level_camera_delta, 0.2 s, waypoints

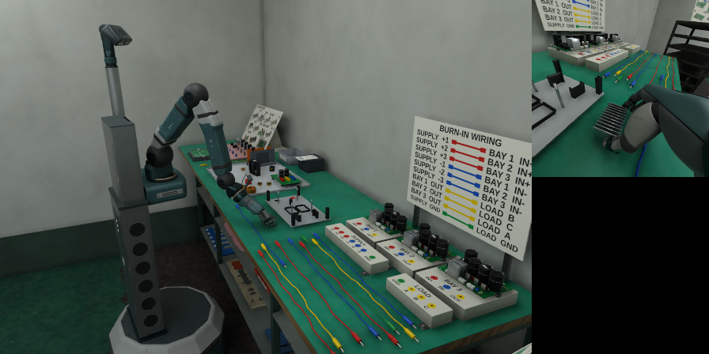R -15 705 1476, 48 84 26, 47 0 -88, 35, tips 15 12 124, 15 81 125, 6 44 68. Base. Camera 1527, -1 33 94, 100 3 0

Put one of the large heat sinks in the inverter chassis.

R500491499500500500485t502530494i503470493m500500498 B500500500
